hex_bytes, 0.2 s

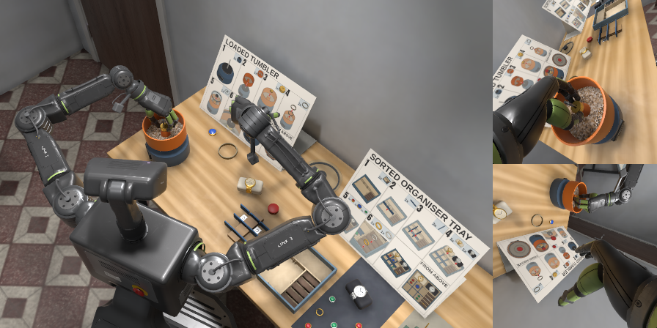R 22 1165 1001, 52 55 65, -86 31 41, 96, tips 15 -12 123, 21 106 124, 4 106 125, -13 107 122, -28 104 102. L -290 1379 1131, 5 100 0, -97 5 22, 22, tips 15 -29 124, 24 -66 125, 6 -67 125, -10 -42 57, -22 -42 52. Base. Camera 1522, -1 82 58, 100 1 0

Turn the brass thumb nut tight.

8037FB7FC80080080000080080080080080080080080080080080080080080080080B7FA7F88047E857CC097FC8308028017D38127FF7CD815800800800800800800800800800
